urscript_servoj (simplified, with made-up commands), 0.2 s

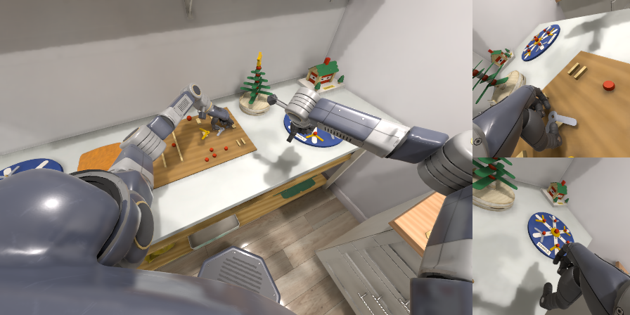R joints 12 92 -96 75 57 -82 88, 603 -39 132, 0 0 -100, 94 -34 0, 26, tips 16 18 107, 16 75 108, 6 44 74, -10 40 66, -22 39 60. L joints 35 69 -63 33 91 -71 -70, 650 299 18, 0 0 -100, -55 83 0, 18, tips 17 -23 106, 17 -68 107, 6 -43 73, -10 -40 65, -21 -39 58. Torso joints 583. Base. Head 20 53. Camera 105 26 585, 56 20 -80, 34 -94 0
right: servoj([0.2048, 1.6143, -1.6708, 1.3090, 0.9884, -1.4291, 1.5284])
right: rq_move(187)
right: set_thumb([0.016, 0.018, 0.107])
right: set_index([0.016, 0.075, 0.108])
right: set_middle([0.006, 0.044, 0.074])
right: set_ring([-0.010, 0.040, 0.066])
right: set_little([-0.022, 0.039, 0.060])
left: servoj([0.6140, 1.2049, -1.0933, 0.5702, 1.5887, -1.2323, -1.2253])
left: rq_move(208)
left: set_thumb([0.017, -0.023, 0.106])
left: set_index([0.017, -0.068, 0.107])
left: set_middle([0.006, -0.043, 0.073])
left: set_ring([-0.010, -0.040, 0.065])
left: set_little([-0.021, -0.039, 0.058])
set_torso([0.583])
set_base([0.000, 0.000, 0.0000])
set_head([0.3480, 0.9262])

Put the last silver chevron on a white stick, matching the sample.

right: set_index([0.017, 0.075, 0.107])
right: set_middle([0.006, 0.043, 0.074])
right: set_little([-0.021, 0.039, 0.060])
left: servoj([0.6144, 1.2006, -1.0922, 0.5689, 1.5865, -1.2284, -1.2297])
left: rq_move(209)
left: set_thumb([0.017, -0.024, 0.107])
left: set_index([0.017, -0.069, 0.107])
left: set_middle([0.006, -0.044, 0.074])
left: set_ring([-0.010, -0.040, 0.066])
left: set_little([-0.021, -0.039, 0.059])
set_head([0.3452, 0.9262])
